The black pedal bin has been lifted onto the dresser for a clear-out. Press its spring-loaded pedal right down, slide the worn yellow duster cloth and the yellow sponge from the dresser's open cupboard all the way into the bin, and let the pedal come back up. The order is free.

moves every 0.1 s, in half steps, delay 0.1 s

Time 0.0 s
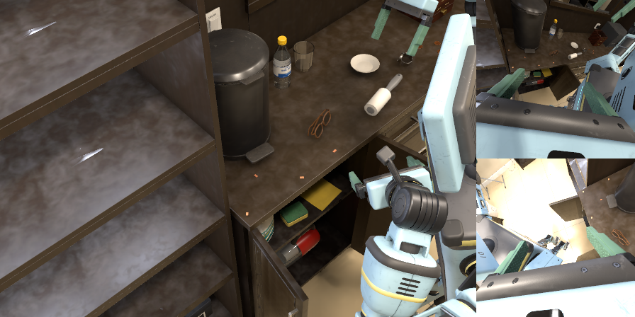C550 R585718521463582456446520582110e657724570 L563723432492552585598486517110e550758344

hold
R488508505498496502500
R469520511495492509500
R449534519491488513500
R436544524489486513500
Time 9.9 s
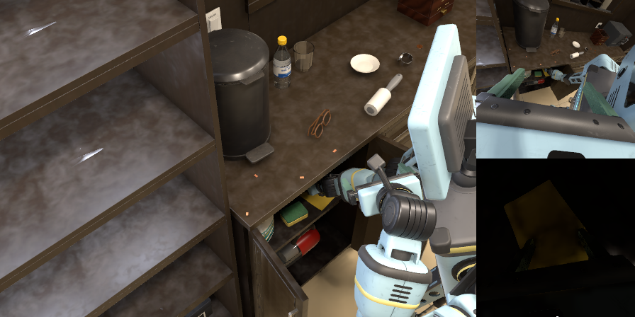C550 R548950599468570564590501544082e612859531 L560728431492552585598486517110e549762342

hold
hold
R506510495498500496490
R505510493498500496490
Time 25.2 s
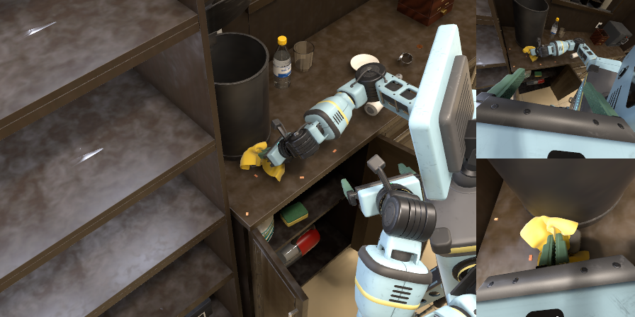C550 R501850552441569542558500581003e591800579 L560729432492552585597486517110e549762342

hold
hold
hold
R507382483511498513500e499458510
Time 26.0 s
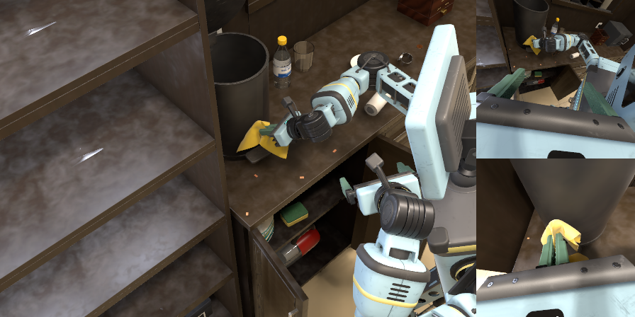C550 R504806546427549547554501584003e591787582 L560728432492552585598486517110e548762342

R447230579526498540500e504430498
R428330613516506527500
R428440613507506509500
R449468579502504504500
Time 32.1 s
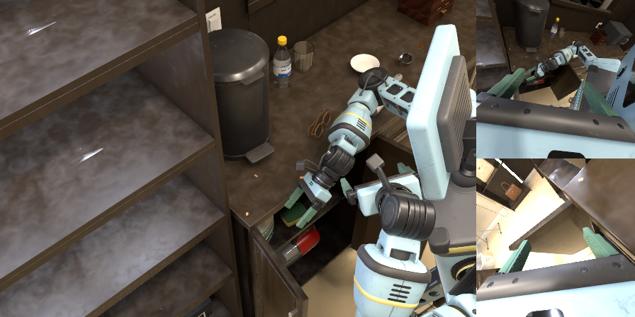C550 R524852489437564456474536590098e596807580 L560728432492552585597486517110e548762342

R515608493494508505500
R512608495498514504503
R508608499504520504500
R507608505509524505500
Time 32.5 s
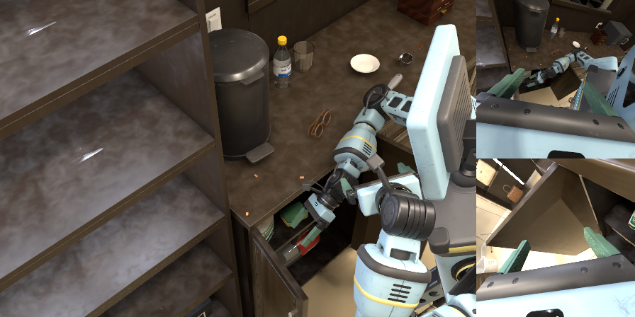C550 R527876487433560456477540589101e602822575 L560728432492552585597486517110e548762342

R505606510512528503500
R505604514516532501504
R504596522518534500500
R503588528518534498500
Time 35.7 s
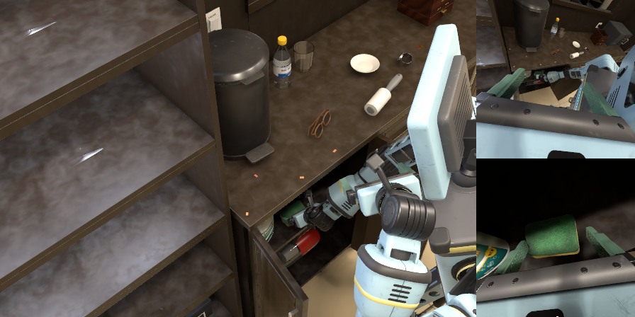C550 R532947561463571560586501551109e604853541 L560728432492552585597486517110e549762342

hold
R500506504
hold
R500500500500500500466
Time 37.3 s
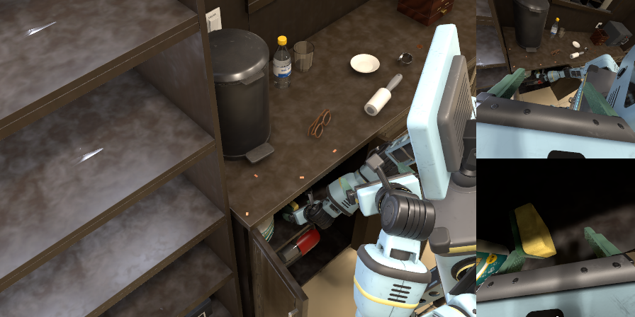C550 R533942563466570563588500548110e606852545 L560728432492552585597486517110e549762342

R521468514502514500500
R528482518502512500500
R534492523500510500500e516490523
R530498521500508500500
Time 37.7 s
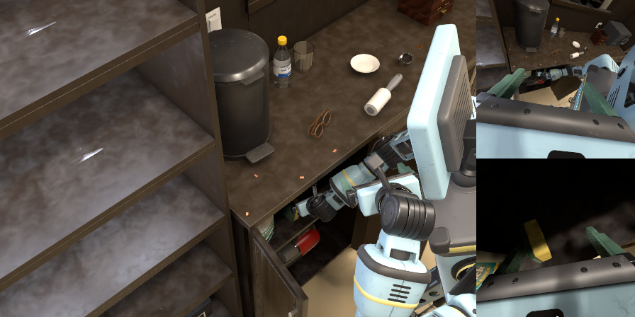C550 R538935566471570566592499540110e611849552 L559728432492552585597486517110e549762342

R526500518
R519500512500502500500
R511500509
R507500505
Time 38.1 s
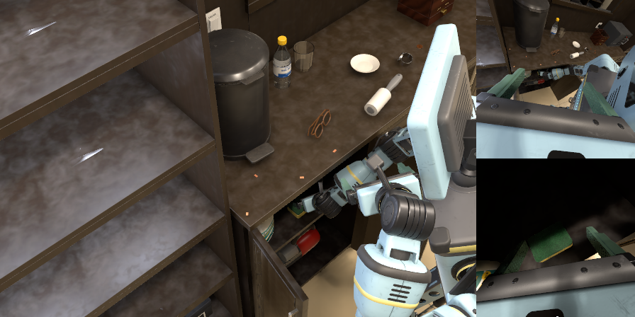C550 R544935570474570567593500537110e614848555 L559728432492552585597486517110e549762342

hold
R500500500
hold
hold
R496502498500492500500
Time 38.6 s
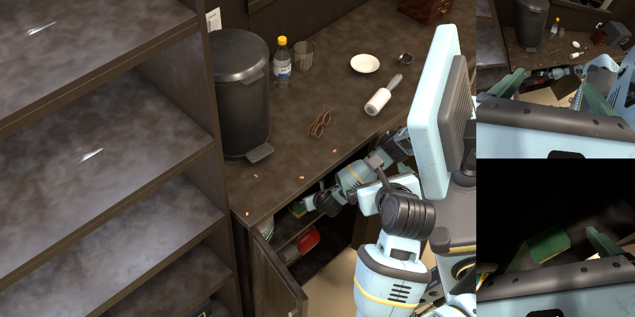C550 R544935571474570567593500537110e615848556 L560728432492552585597486517110e549762342

R492504499500484500500
R490508499500478502500
R488508499502474502500
R488510501502474500500
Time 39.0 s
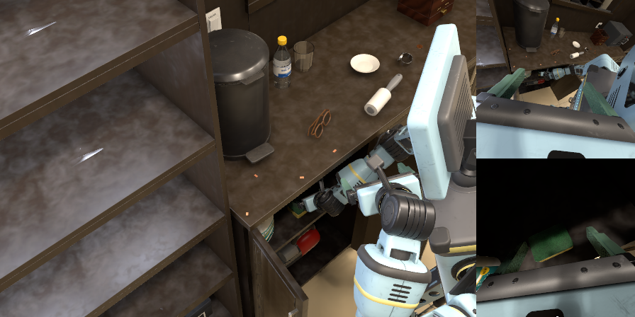C550 R543936570467569564589500546110e615847557 L560728432492552585597486517110e549762342

R486514501500476500500
R488526501500480500500
R490536503500484500500
R492542503
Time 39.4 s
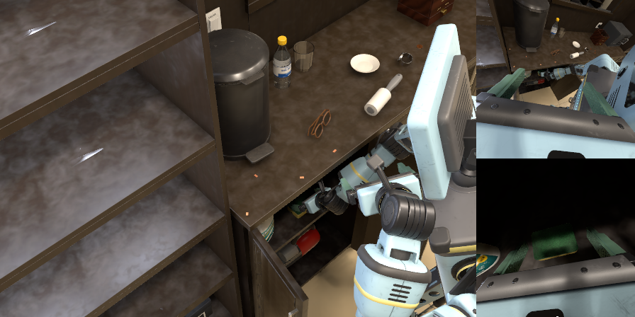C550 R540939571456569558579499561110e615846557 L560728432492552585597486517110e549762342

R494540503
R496536502500500502500
R498532502
R500518502
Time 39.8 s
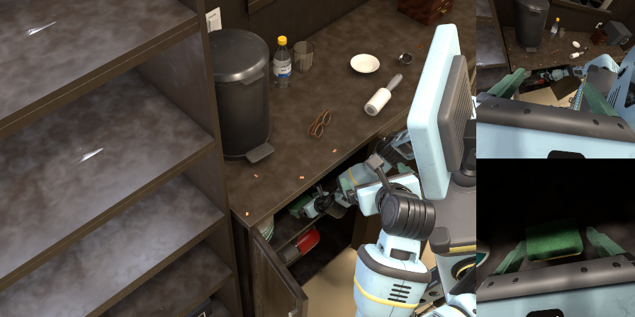C550 R539948571453568556577500564110e612850551 L560728432492552585597486517110e549762342

hold
R500500500
R500500500500500500473
hold
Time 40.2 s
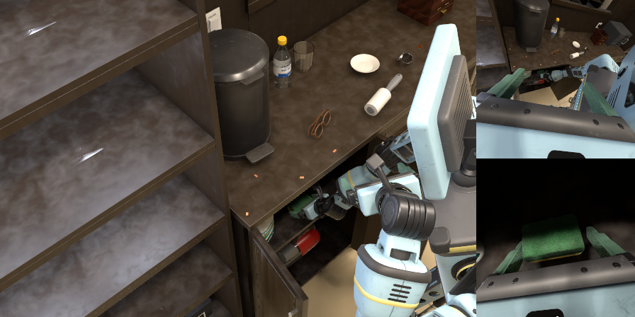C550 R539950572453568556577500564110e611851548 L560728432492552585597486517110e549762342

R500500500
hold
hold
hold
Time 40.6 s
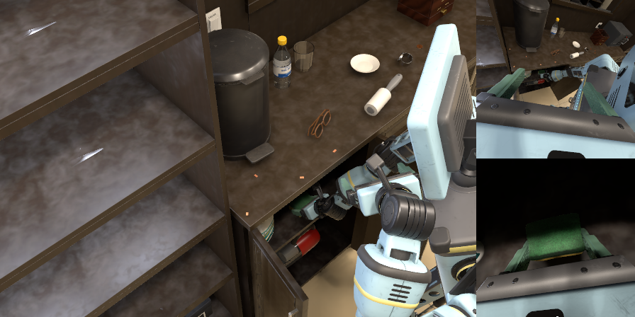C550 R539950572453568556577500564084e611851548 L560728432492552585597486517110e549762342

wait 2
R502482496
R503464490
R504450482500502500500
R505444467500504500500
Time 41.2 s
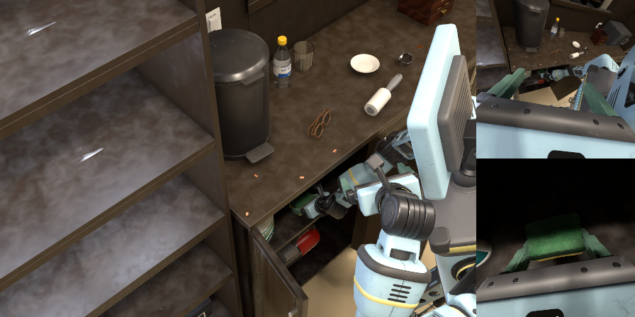C550 R539945570453568556577500564084e613850552 L560728432492552585597486517110e549762342

R501438448500506500500
R498440432500508498500
R493448418500508500500
R490456407500508500500
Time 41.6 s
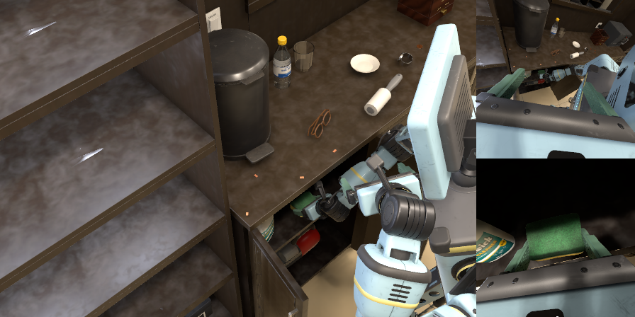C550 R539932558456569558580500560084e616847557 L560728432492552585597486517110e549762342

R489460401500500500500
R487462399500490500500e482512478
R489468397500478500500
R487470399500472500500
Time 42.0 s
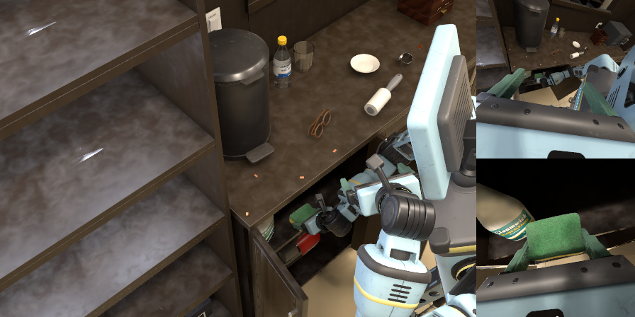C550 R537923536455569556578500563084e614850551 L559728432492552585597486517110e549762342

R487470405498470500500
R491474419498470498500
R494480430500472498500
R493486442500476500500
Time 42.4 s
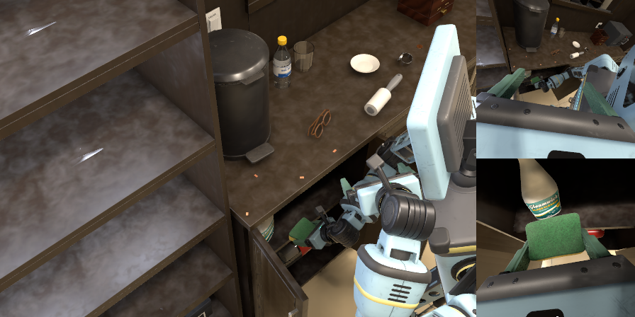C550 R535917516444570544562500579084e611852548 L560728432492552585597486517110e548762342

R494488454500480500500
R497490466500484500500
R498494480498490500500
hold
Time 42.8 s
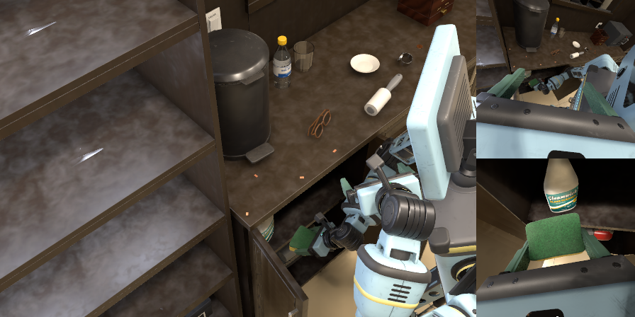C550 R534915507438570536550500587084e610852547 L560728432492552585597486517110e548762342

hold
R493496495498494504500
R487488485495488511500
R484482479493482513500
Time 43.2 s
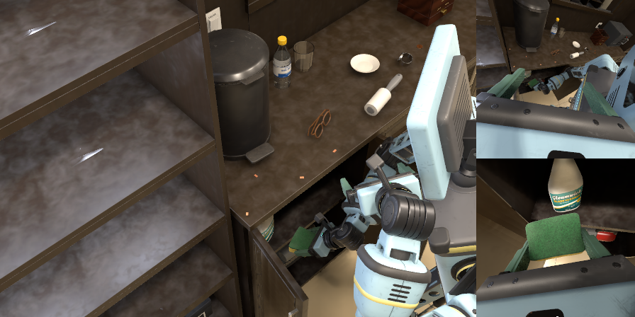C550 R533914506435569533547502588084e610852548 L560728432492552585597486517110e548762342

R484478475491478513500
R484476473489474513500
R485474471487470513500
R488470473485468511500
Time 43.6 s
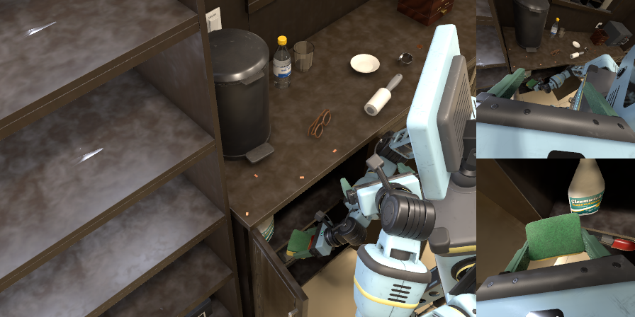C550 R529909500424564516530512595084e610849552 L560728432492552585597486517110e548762342

R490468473485466509500
R491466473485466507500
R493464472484466505500
R495460472484466503500
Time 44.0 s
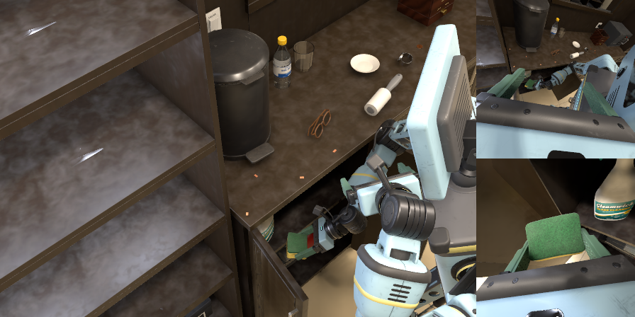C550 R527902494420559489505524597084e611843560 L560728432492552585597486517110e548762342

R498458474484466501500
R498452476486466497500
R498444478488466495500
R498428480489470491500
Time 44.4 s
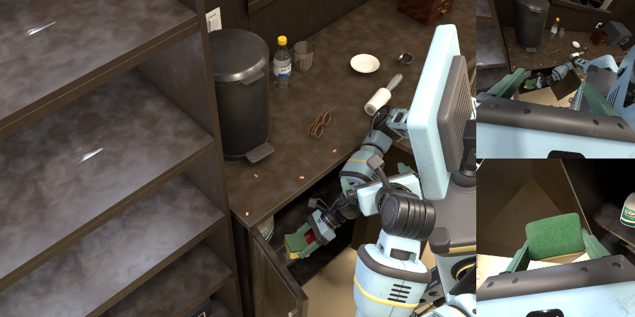C550 R527892489426556463481535592084e608835568 L560728432492552585597486517110e548762342

R499416484493474487500
R495406492499482484500
R492402503507492483500
R491402513512502483500
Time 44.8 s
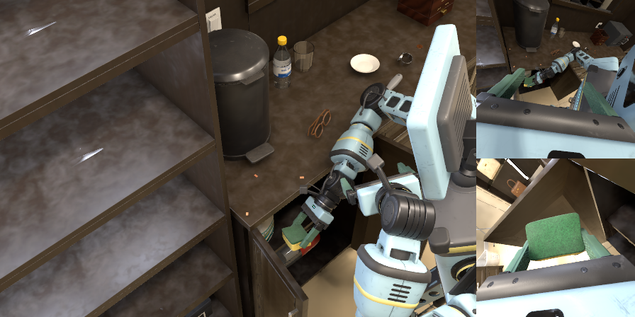C550 R526873486438561450470541586084e599818576 L560728432492552585597486517110e548762342

R490402523514512483500
R487404535517520484500
R484412546519526486500e476440504
R483424554519530488500
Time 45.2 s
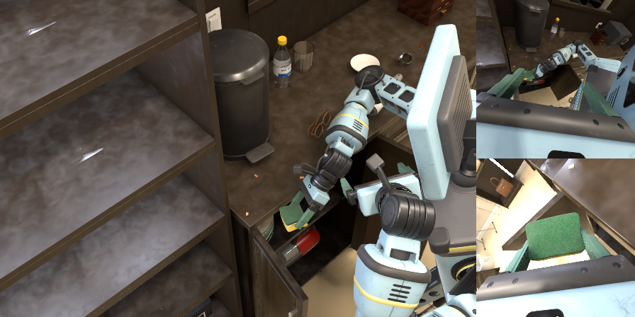C550 R524852492441572463484534593084e592803580 L560728432492552585597486517110e548762342

R479434560519532492500
R478446568518534494500
R476456572516534499500
R475466577516534501500
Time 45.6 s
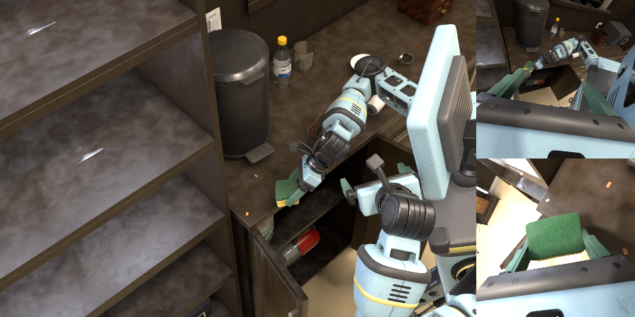C550 R520839506440579487508522597084e590793580 L560728432492552585597486517110e548762342

R475470577516536503500
R477476576514534505500
R478482572514532505500
R480486568516532505500
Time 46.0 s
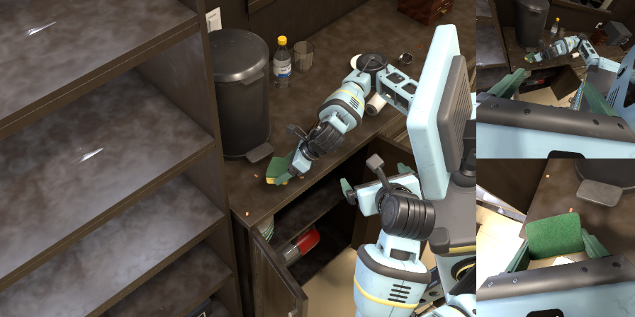C550 R515833522438577511532512594084e590790581 L559728432492552585597486517110e548762342

R483486560516530505500e489490495
R489490551514526503500
R490492543512522503500
R493494535510518503500
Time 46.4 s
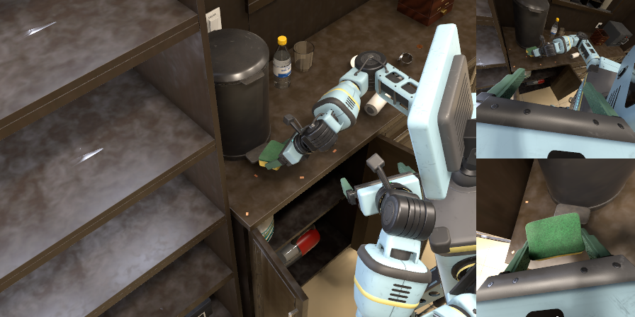C550 R512830535440574532551503586084e589788580 L560728432492552585597486517110e549762342

R494492527508514503500
R497496514
R498498504502502500500
hold
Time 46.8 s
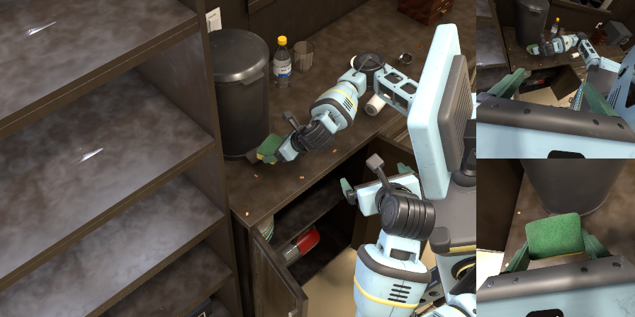C550 R511829539442571540557500582084e588788579 L559728432492552585597486517110e549762342

hold
R485510515500506500500
R469520531500512500500
R457530540500514500500
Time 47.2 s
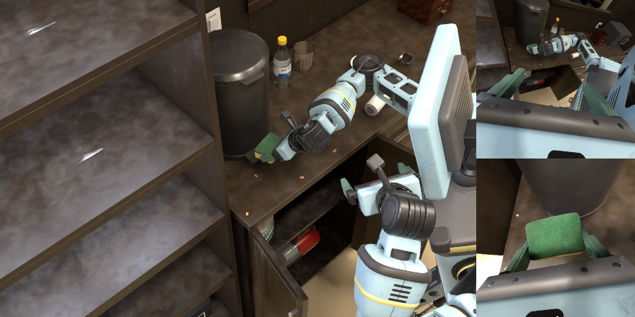C550 R508830542444571542560500580084e587789579 L560728432492552585597486517110e549762342

R455536540500514500500
R467542531500512500500
R482546518500508500500
R493546507
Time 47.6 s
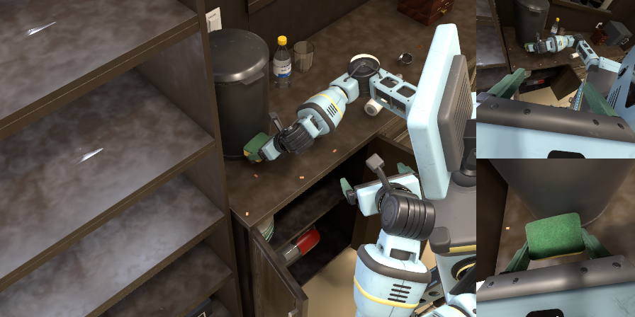C550 R500839549448571548568500574084e584792577 L559728432492552585597486517110e549762342

R498542502
R500538500
R502540500
R502556500
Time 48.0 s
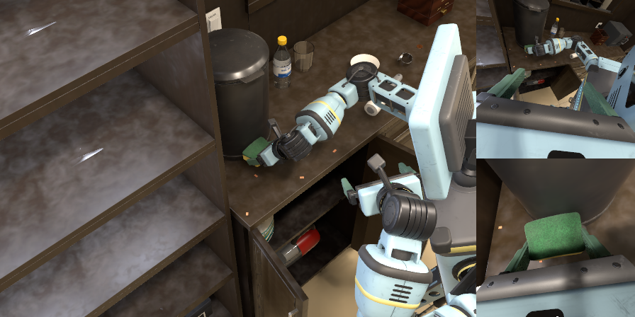C550 R499845550448570549568499573084e583795575 L560728432492552585598486517110e549762342

R502562500e500516498
R502552500
hold
R502522500
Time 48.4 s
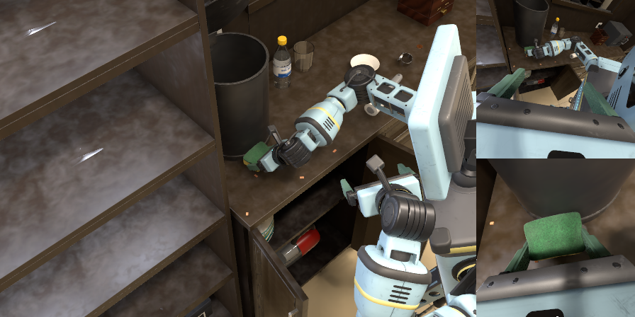C550 R499851550449569550568497573084e582797574 L559729432492552585597486517110e549762342

hold
hold
hold
R511402493505490516500
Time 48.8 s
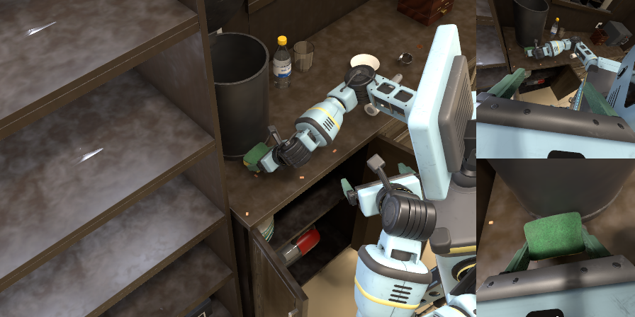C550 R499852550448570550568498573084e582797575 L560728432492552585597486517110e549762342

R523288488519478528500
R524206482526474540500e544404538
R521180468528474544500e524398518
R497174490528480546500e514404505
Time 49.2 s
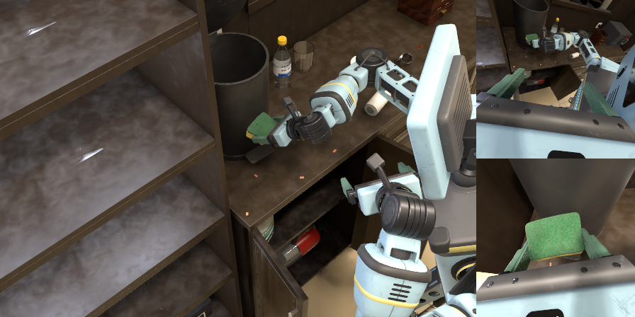C550 R504805546427549549556500583084e589785581 L560728432492552585598486517110e549762342

R462202550528492544500e516422503
R437276600521500534500e516450503
R428392617510506517500e510484503
R433474606500506502500
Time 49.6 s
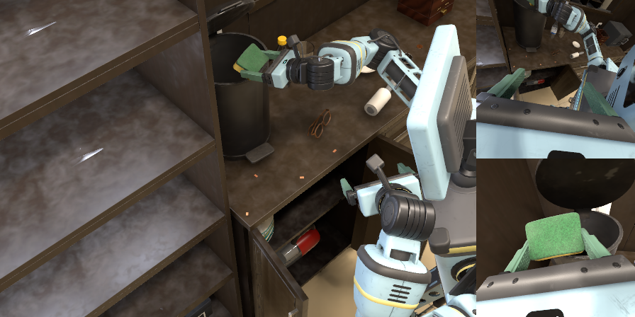C550 R495751559416519551551500586084e592769581 L560728432492552585597486517110e548762342

R447502579493502491500
R463506554488500483500
R474508541488500481500
R479516532488500481500
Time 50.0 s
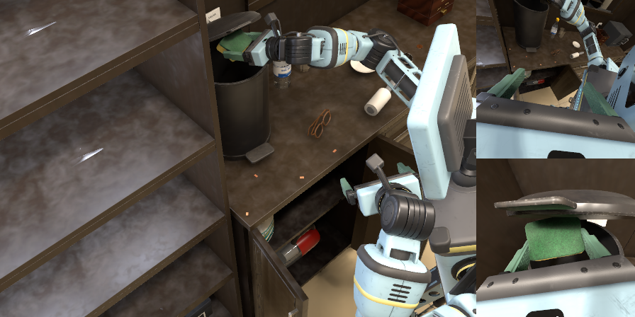C550 R485751574419529551553500585084e591768581 L560728432492552585597486517110e549762342

R482520528488500481500
R488520519488500483500
R491520515491500487500
R495514509495500490500
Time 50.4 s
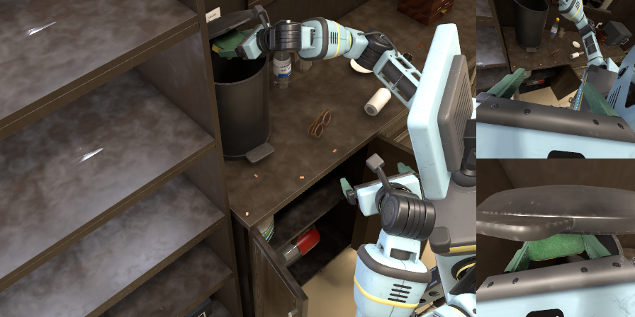C550 R481755579424544547553501585084e587766578 L559728432492552585597486517110e549762342

R498508504
hold
hold
hold
hold
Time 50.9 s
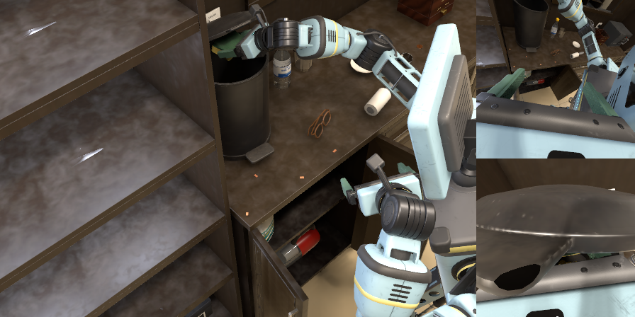C550 R481756580425547547553500585084e587766578 L560728432492552585597486517110e549762342

hold
R498502502
hold
R498500502
R498500502
hold
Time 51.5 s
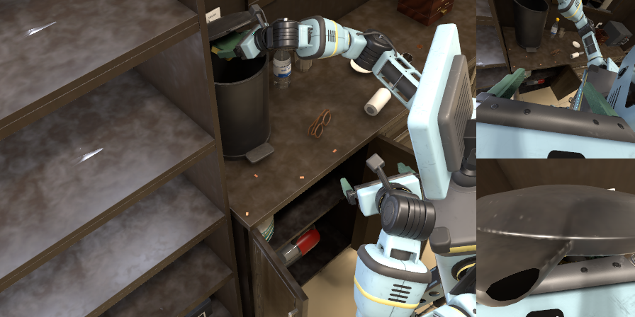C550 R481756580425547547553500585084e586766578 L560728432492552585597486517110e549762342

R500500500500500500526
hold
hold
hold
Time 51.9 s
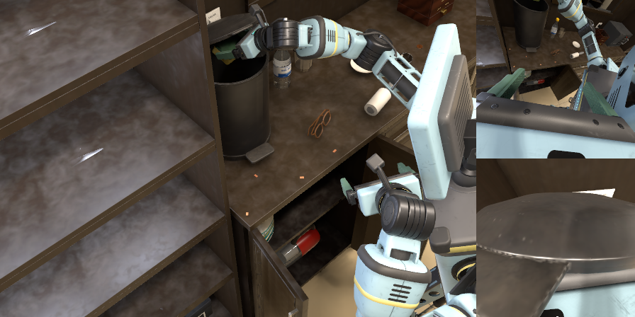C550 R481756580425547547553500585107e586766578 L560728432492552585597486517110e549762342

hold
hold
hold
hold
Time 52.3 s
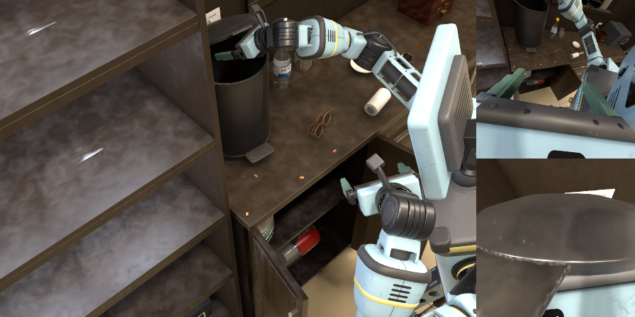C550 R481756580425547547553500585110e586766578 L560728432492552585597486517110e549762342

hold
hold
R512500481500500502500
R527500461502500504500
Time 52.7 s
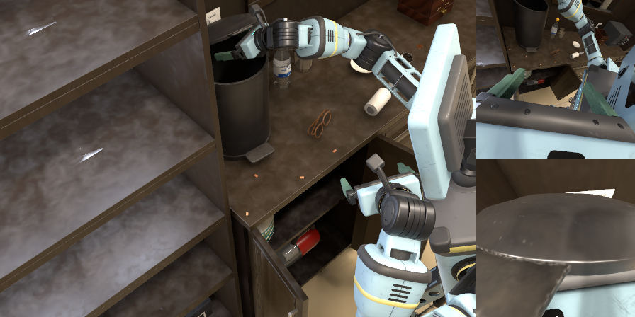C550 R481756580425547547553501585110e586766578 L560728432492552585597486517110e549762342

R537500446505498506500
R543504438505498506500
R550510427505498508500
R553514421505496506500
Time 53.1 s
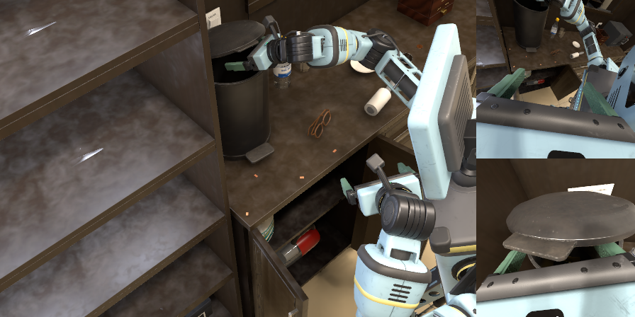C550 R490757568423542548553500585110e590768580 L560728432492552585597486517110e549762342

R551520425504494504500e513498507
R548524431502494502500
R543526440500494502500
R536528449500492500500
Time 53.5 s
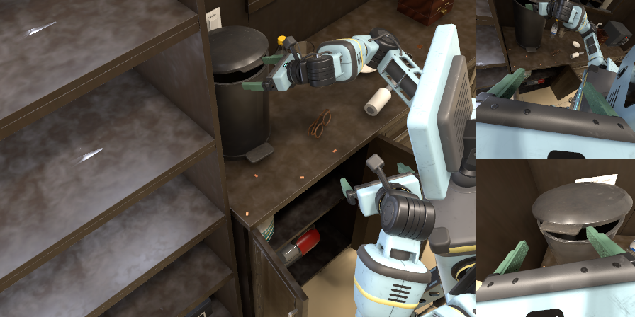C550 R500762552419538545549500587110e592768581 L560728432492552585597486517110e549762342

R528526457
R523520468500496498500
R512512481
hold
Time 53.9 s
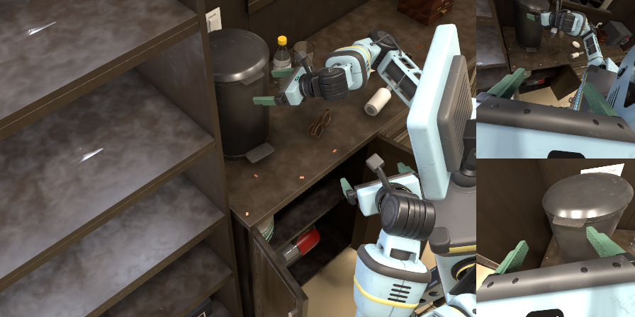C550 R506767543418538542545500589110e592769582 L560728432492552585597486517110e549762342

hold
hold
hold
hold
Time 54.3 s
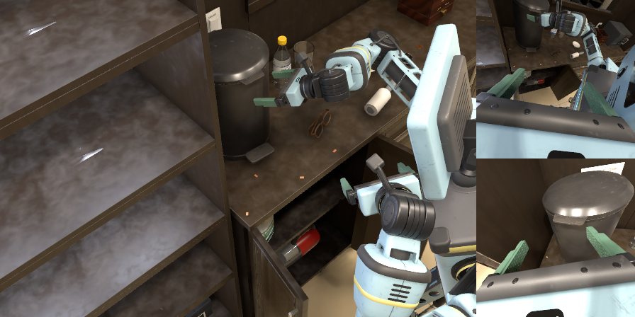C550 R506767543418538542545500589110e592769582 L560728432492552585597486517110e549762342

hold
hold
hold
hold
